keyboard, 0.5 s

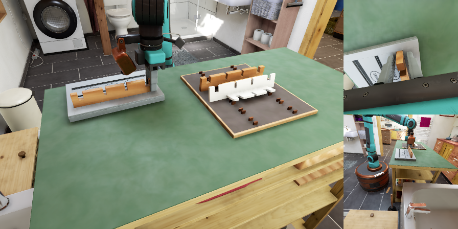R -64 347 601, -5 100 -2, 39 0 -92, 27. Base. Camera 1253, 0 62 79, 100 0 0

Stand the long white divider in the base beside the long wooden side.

> r28
